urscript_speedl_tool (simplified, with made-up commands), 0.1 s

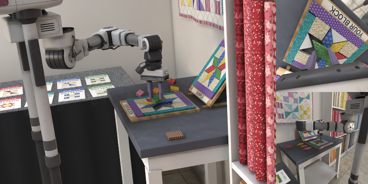R 25 563 1833, 0 100 1, -85 -1 52, 38. Base. Camera 619, -3 28 96, 100 9 0

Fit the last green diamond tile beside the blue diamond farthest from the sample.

speedl(in_tool([0.045, -0.027, 0.028, 0.05, -0.06, 0.06]), a=5)
rq_move(177)
set_base([0.000, 0.000, 0.00])
